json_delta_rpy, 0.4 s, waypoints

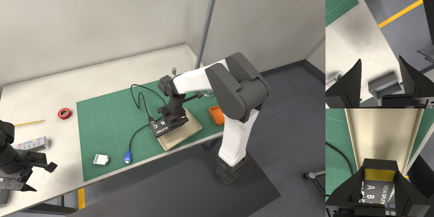R 354 -258 823, -3 16 -99, -100 -8 2, 60. L 313 312 875, -11 18 -98, -87 45 18, 75. Camera 19 -29 1495, 52 -23 -82, -41 -91 0

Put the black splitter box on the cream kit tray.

{"right": {"position": {"x": -11.6, "y": -41.0, "z": -14.3}, "rotation": {"roll": 0.7, "pitch": -0.2, "yaw": 11.0}, "grip": 0.66}, "left": {"position": {"x": -0.1, "y": 0.1, "z": -0.1}}}
